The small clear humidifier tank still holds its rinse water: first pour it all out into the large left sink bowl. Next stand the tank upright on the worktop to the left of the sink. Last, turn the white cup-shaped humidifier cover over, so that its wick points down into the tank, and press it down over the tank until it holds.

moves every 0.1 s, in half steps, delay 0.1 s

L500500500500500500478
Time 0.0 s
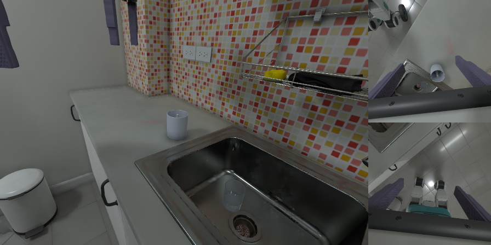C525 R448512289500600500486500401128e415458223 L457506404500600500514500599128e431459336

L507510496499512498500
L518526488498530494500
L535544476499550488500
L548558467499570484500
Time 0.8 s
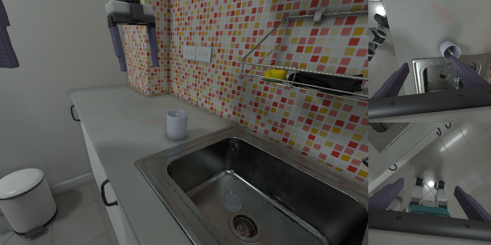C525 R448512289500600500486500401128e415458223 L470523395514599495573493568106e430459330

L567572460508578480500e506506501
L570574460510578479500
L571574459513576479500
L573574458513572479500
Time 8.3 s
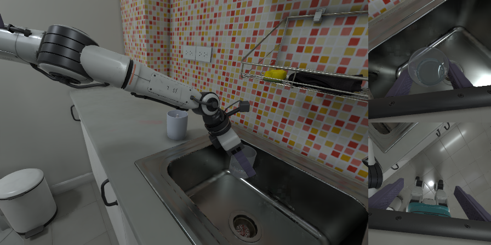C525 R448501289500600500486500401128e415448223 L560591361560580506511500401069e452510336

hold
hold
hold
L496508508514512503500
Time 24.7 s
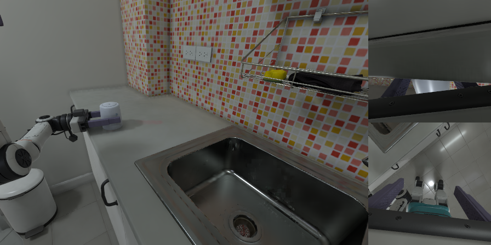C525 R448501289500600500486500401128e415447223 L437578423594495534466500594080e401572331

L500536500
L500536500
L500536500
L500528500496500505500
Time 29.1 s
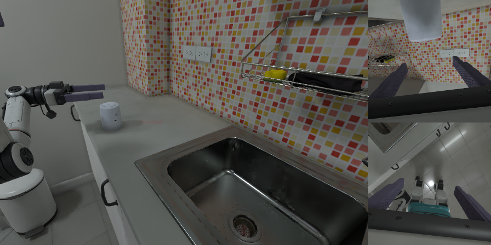C525 R448501289500600500486500401128e415447223 L426549419594496534466500594114e399573334

hold
hold
hold
hold
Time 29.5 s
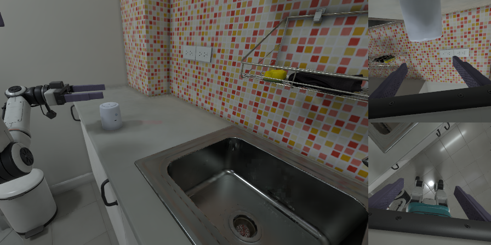C525 R448501289500600500486500401128e415447223 L426549419594496534466500594114e399573334

done
